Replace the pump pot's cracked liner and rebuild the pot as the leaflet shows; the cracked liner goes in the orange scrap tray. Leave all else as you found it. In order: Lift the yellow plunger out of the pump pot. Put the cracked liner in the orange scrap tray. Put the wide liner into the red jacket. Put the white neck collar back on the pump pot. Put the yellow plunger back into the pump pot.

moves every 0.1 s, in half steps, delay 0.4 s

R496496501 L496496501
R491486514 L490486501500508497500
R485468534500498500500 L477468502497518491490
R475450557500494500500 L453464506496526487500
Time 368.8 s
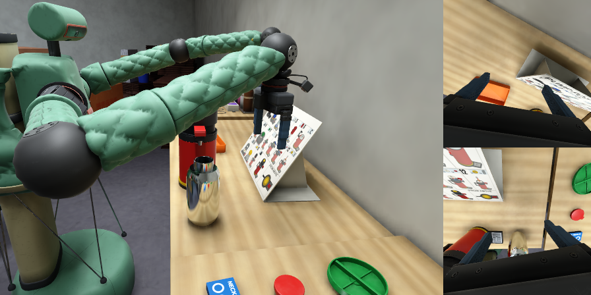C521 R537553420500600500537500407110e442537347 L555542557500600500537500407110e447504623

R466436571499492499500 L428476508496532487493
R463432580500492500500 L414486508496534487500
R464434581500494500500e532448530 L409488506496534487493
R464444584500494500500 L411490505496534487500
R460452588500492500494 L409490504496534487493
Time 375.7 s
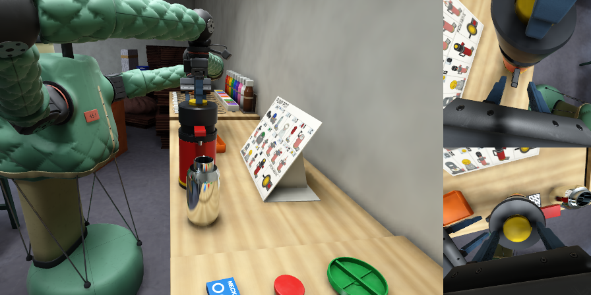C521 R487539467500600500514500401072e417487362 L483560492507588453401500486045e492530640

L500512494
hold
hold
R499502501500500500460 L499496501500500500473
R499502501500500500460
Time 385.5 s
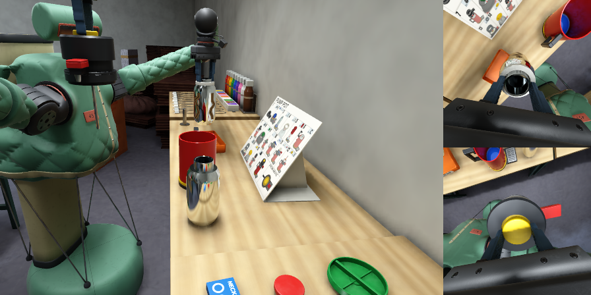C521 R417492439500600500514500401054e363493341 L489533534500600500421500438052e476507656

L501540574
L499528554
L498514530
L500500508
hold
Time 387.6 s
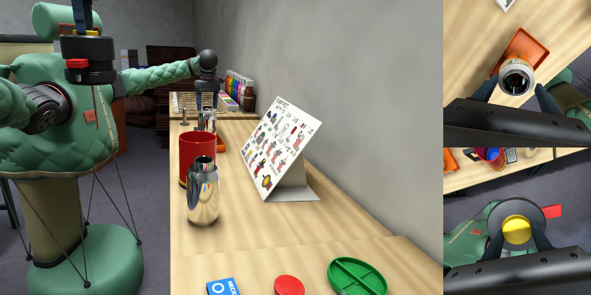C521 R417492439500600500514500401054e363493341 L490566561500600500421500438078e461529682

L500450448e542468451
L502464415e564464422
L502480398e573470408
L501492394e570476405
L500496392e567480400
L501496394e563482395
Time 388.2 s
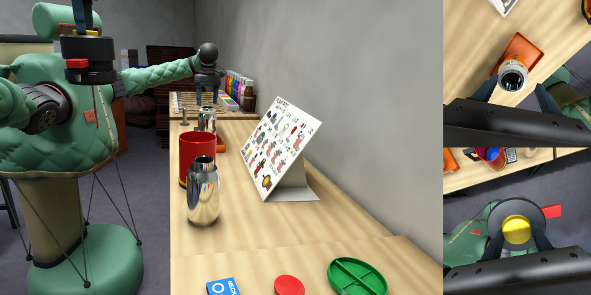C521 R417492439500600500514500401054e363493341 L490558554500600500421500438078e469522673

L502496395e556484397
L501498394e552486395
L501498397e546490395
L501498397e541492395
L501498397e536496393
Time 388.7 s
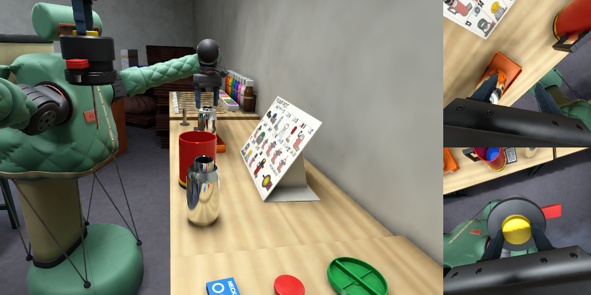C521 R417492439500600500514500401054e363493341 L491556524500600501421500438078e486515646

L501496397e531494393
L501496394e526494389
L502498395e521496392
L502498395e517498390
L501496397e512500391
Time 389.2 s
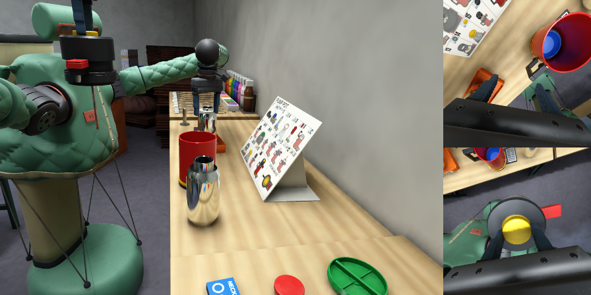C521 R417492439500600500514500401054e363492341 L492556495500600501421500438078e496511617

L501496394e508502387
L502496395e504504391
L502496395e498504388
L502496398
L501496397
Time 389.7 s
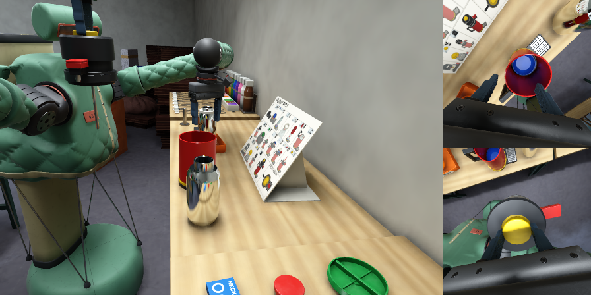C521 R417492439500600500514500401054e363492341 L493556465500600501421500438078e500509588

L501496397
L502496395
L502496401e474506392
L502496421
L501496443
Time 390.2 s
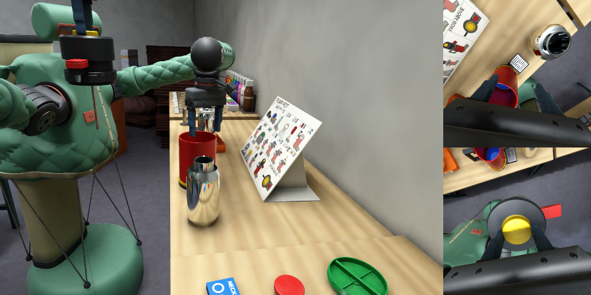C521 R417492439500600500514500401054e363492341 L494556436499600501421500438078e497509559

L501496472
L500496494
hold
hold
hold
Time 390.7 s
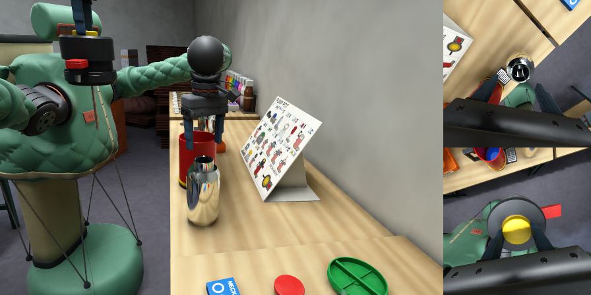C521 R417492439500600500514500401054e364492342 L495556413500600501421500438078e492510539

L496518501500500500496
L496538501500500500494
L497546503
L497542503499500499493
L497532503
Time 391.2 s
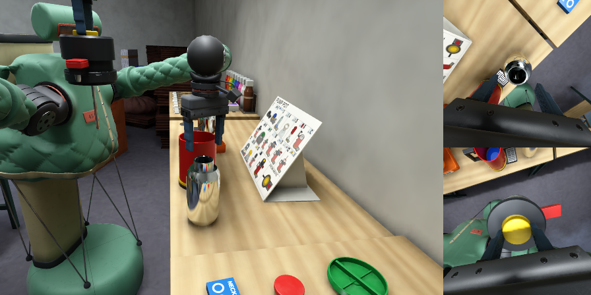C521 R417492439500600500514500401054e363492342 L495556413500600500421500438078e492510539

L497522503
L499512501
L500502503
hold
L497496503500500500482
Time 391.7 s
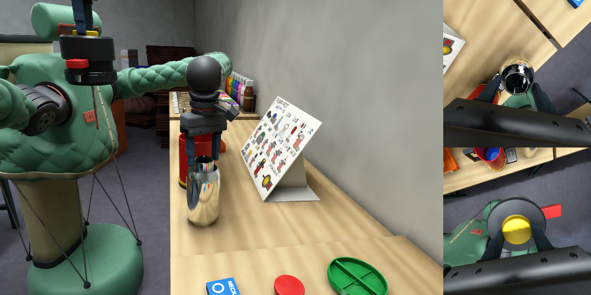C521 R417492439500600500514500401054e363492342 L495568413500600500421500438065e494516540

L497496503
hold
hold
hold
hold
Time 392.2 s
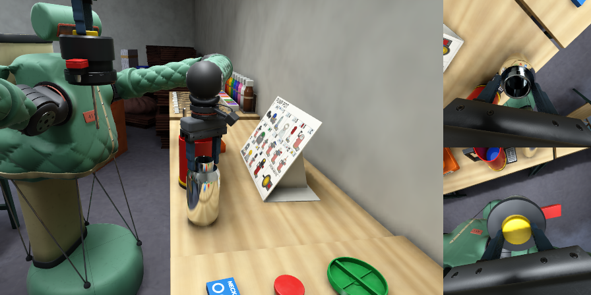C521 R417492439500600500514500401054e363492342 L495569413500600500421500438065e494516540

L497472514500496500500
L495446527500494500500
L492420541500494500500
L490404548500492500500e496456531
L490396551499490499500e494450534
L490398551500490500500e492454532
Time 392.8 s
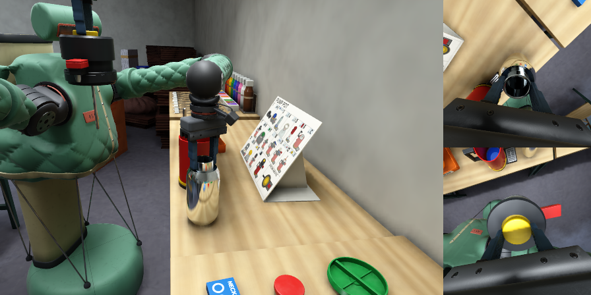C521 R417492439500600500514500401054e363492342 L495566415500600500422500437051e494514542

L492404549500492500500e492460530
L492400549500492500500e491458531
L490408556500492500500e492462538
L489416566500490500500e495466547
L487432585499490499500e499474565
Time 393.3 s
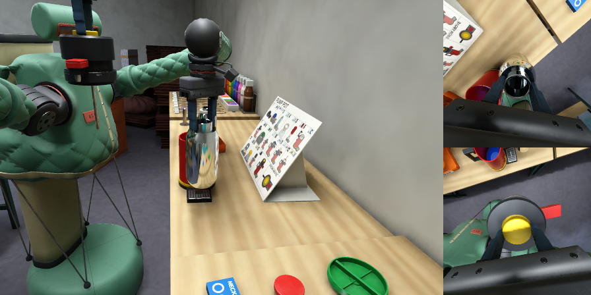C521 R417492439500600500514500401054e363492342 L493542427500600500428500431051e493500554

L484456596500490500500e503486578
L485476603500490500500e507496585
L485488600500490500500e507502585
L485494586500492500500e504506571
L489496563e503508550
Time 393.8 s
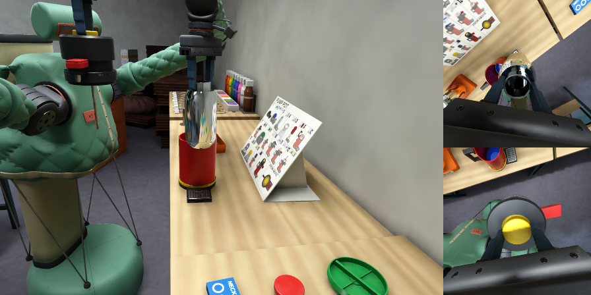C521 R417492439500600500514500401054e363492342 L490521445500600500434500425051e492490572

L494498531500498500500e504508521
L496498510e503506500
hold
hold
hold
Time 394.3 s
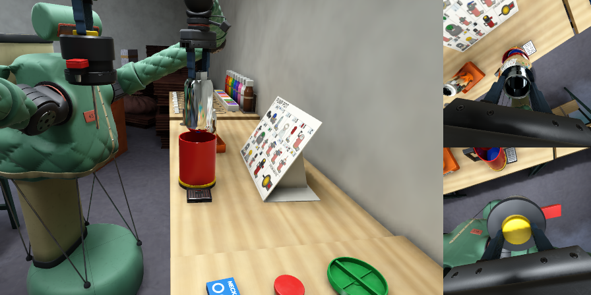C521 R417492439500600500514500401054e363492341 L487519467500600500439500421051e492489590

hold
L498494504
L498494504
hold
hold
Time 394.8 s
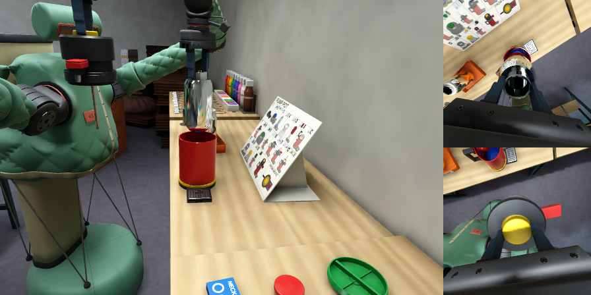C521 R417492439500600500514500401054e363492341 L487519467500600500439500420051e492489591

L497520503
L496546501
L499570501
L500578503e518542496
L497582503e518542499
L497582503e518546496
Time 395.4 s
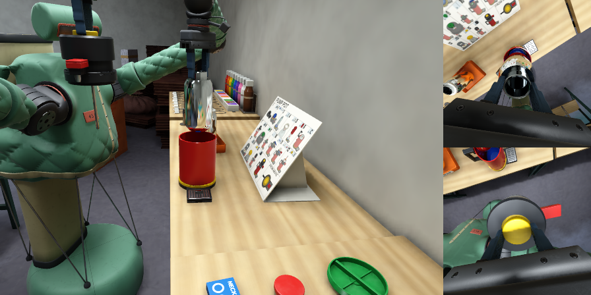C521 R417492439500600500514500401054e363492341 L486523467500600500439500421051e493492591

L497584503e518548496
L497582503e517548495
L497564503e514540495
L497546503e510530493
L497530503e507522493
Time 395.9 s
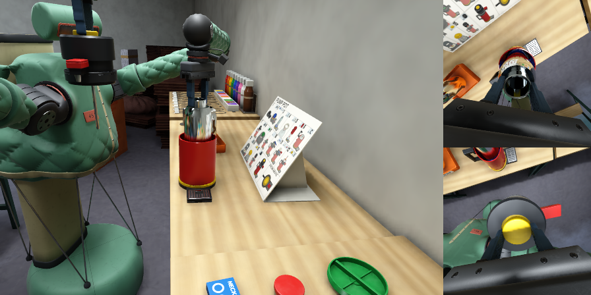C521 R417492439500600500514500401054e363492341 L487546467501600500439500421051e498503592

L499522501e507522493
L500520503e506518494
L497520503500500500526
L497512503
hold
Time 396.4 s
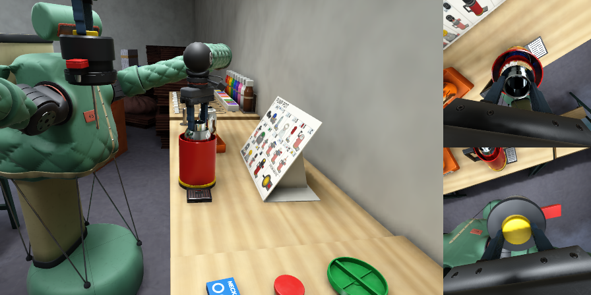C521 R417492439500600500514500401054e363492341 L486561467500600500439500421051e500510592

hold
hold
hold
hold
hold
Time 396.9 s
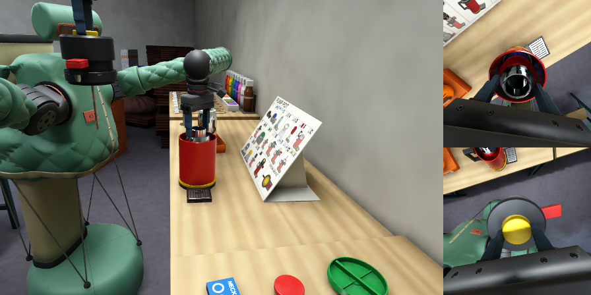C521 R417492439500600500514500401054e363492341 L487565467500600500439500420077e500511592

L499496501
hold
L499498501
L499498501
hold
L497492503
L498472507500502500500
L498450516500504500506
L499440542500506500500
L500446572500508500513e489486563
L504466593500508500500e488498583
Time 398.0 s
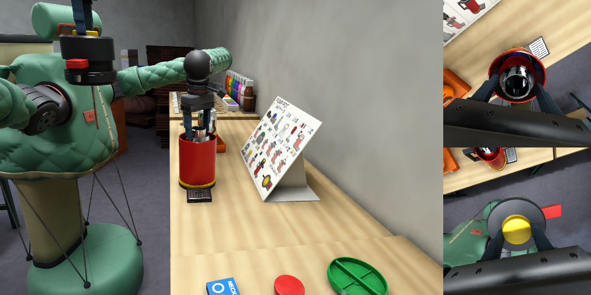C521 R417492439500600500514500401054e363492341 L487564467500600500439500421077e500510593

L503486605500508500506e488514595
L503498608500508500500e485520597
L502498603500506500500e481522596
L502498603501506501500e477522594
L502500606501506501500e472526596
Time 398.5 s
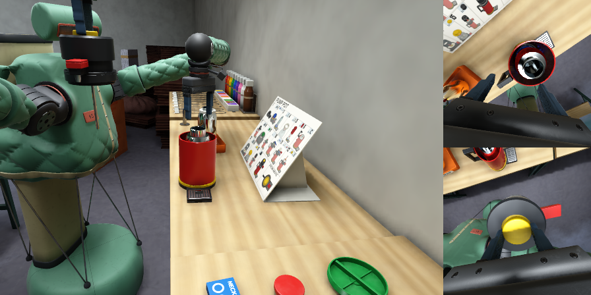C521 R417492439500600500514500401054e363492341 L487552484501600500434500425096e496508612

L502500603500508500500e468526594
L502502606500508500503e463528597
L503502608501506501500e458528592
L503500605501506501500e454528591
L502500603500506500500e448528591
